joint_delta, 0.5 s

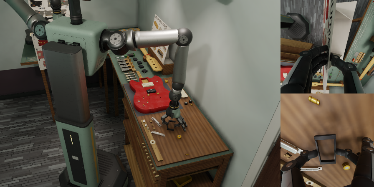R joints -47 111 -46 110 1 -6 -171, 114 -577 27, -7 -2 -100, 9 -100 1, 42, tips 0 -32 129, 23 93 137, 0 28 131, -23 88 140. L joints 157 63 -147 118 -84 21 -3, 434 412 402, 5 5 -100, 72 69 8, 0, tips 0 9 144, 23 -6 146, 0 -6 146, -23 -6 146. Torso joints 869. Base. Camera -1059 -747 1122, 77 26 -59, 33 -94 2

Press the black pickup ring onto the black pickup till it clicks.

R509518483513510503511485t500504499i500496502m500495499r500499501 L501500500501499499500500t500478487i500515492m500513493r500514493 B500500500
